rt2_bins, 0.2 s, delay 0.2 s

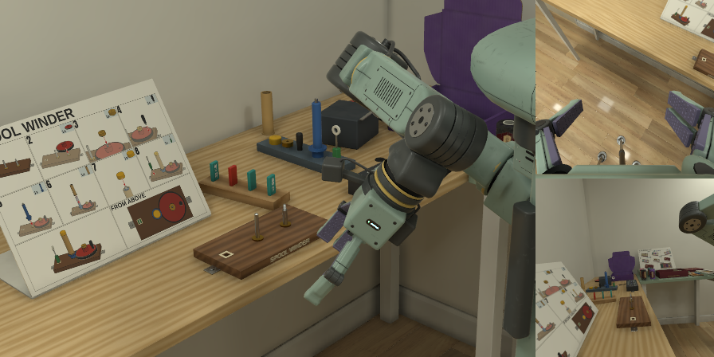R 239 364 237, 38 48 -79, 82 -57 5, 120. Base. Camera -666 738 796, 87 -30 -40, -34 -94 -5

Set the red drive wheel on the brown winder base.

0 134 131 126 128 128 126 85 128 128 128
